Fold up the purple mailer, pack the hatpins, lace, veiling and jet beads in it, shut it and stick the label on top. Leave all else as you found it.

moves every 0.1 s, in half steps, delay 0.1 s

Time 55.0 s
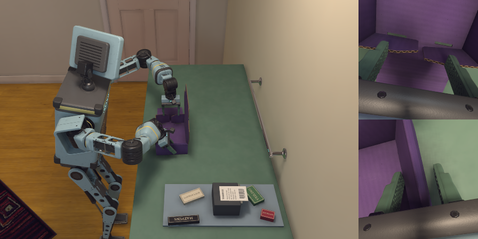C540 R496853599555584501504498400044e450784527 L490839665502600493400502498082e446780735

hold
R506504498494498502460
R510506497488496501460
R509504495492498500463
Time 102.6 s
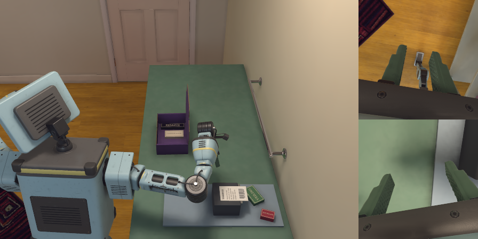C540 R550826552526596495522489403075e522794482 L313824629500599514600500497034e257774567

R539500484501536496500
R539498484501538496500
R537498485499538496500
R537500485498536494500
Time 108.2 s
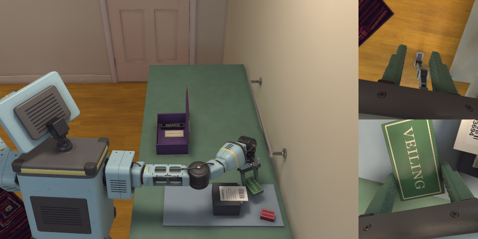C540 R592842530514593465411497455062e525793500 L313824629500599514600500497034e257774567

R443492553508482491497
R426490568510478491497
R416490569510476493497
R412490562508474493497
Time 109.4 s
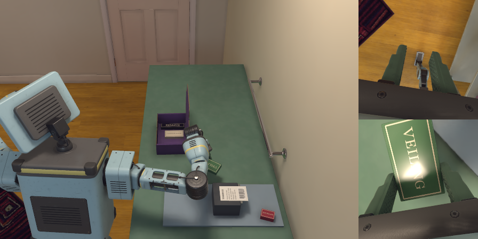C540 R536836557536593492449512415062e523790484 L313824629500599514600500497034e257774567

R391488520500472500500
R391488520500470500497
R392488522500470500497
R392488524500470500497
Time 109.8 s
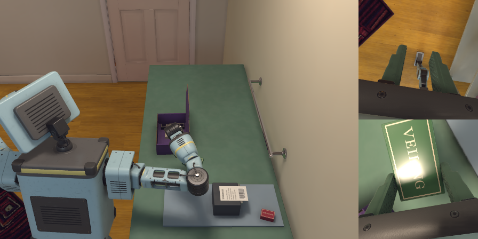C540 R513833561537593501469513406062e524791489 L313824629500599514600500497034e257774567

R397488533498470501497
R403490546498472501497
R424492568496476499497
R450496590492480500497e485510624
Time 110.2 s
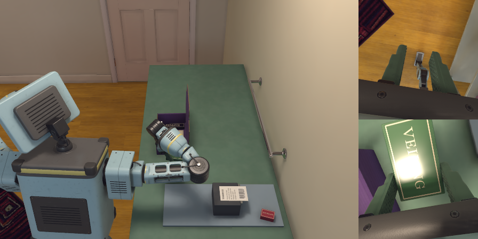C540 R492831569536593508490513401062e525792508 L313824629500599514600500497034e257774567

R478500602489486499497
R498502607489492499497
R507506607489494499497e469500586
R510506605489494497497e467482579
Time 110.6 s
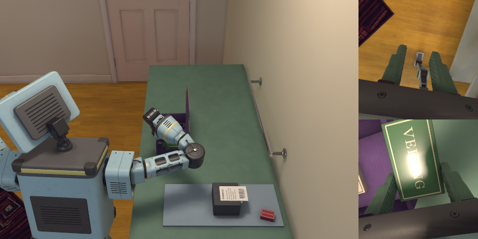C540 R488831591536593504499505400062e521795532 L313824629500599514600500497034e257774567

R511504607491494497497e462468576
R511508599491494498497e460462568
R509522566495496497497e473474541
R507534529499500498497e488494516
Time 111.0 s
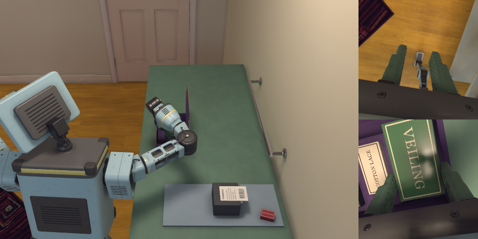C540 R490833612537593498503496400062e513789549 L313824629500599514600500497034e257774567

R504528507
R502512499
hold
hold
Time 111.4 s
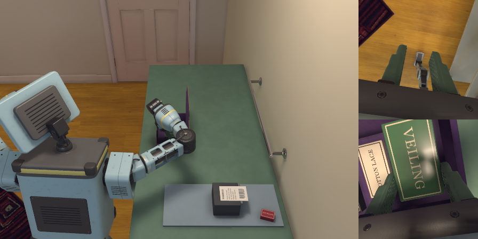C540 R490837614538593498503497400062e511789551 L313824629500599514600500497034e257774567

hold
R502500499
hold
R502500499
hold
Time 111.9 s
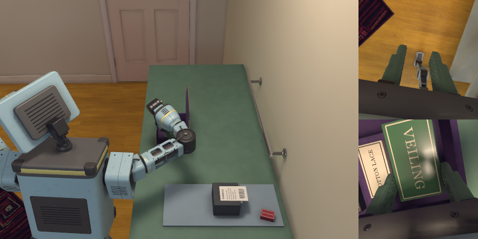C540 R491837614538593498503497400062e512789551 L313824629500599514600500497034e257774567

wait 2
R500514500
R501530502
R502548501
R501558502
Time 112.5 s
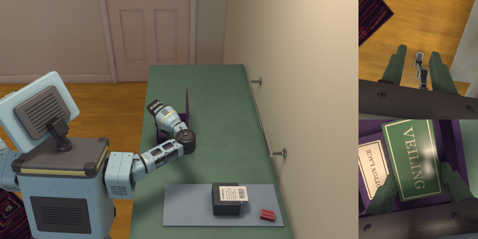C540 R491840614538593498502497400062e512790551 L313824629500599514600500497034e257774567

R500564500
R500560500
R500544500
R500524500
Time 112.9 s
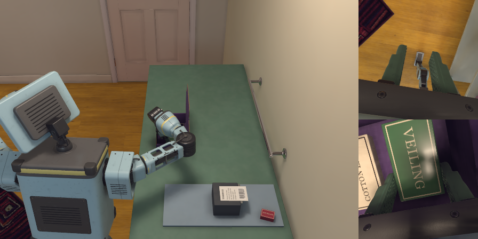C540 R491853614538593498502497400062e512795551 L313824629500599514600500497034e257774567

R500514500e501498502
R500512500
R500506500500500500497
hold
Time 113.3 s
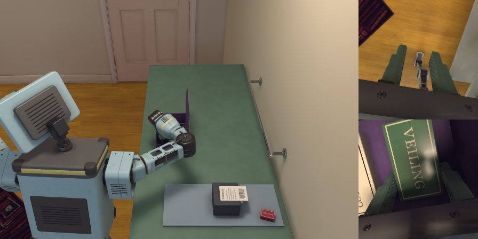C540 R491857614538593498503497400062e511796552 L313825629500599514600500497034e257774567

hold
R500502500500500500497
R500502500500500500497
R500502500500500500497
R500502500500500500497
R500502500500500500497
R500502500500500500497
R500502500500500500509
R500500500
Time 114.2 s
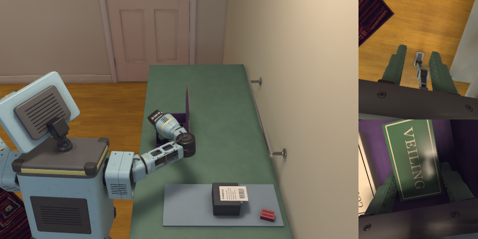C540 R491857614538592498502497400062e511796552 L313824629500599514600500497034e257774567

R502498499
hold
R500496500
R490478501
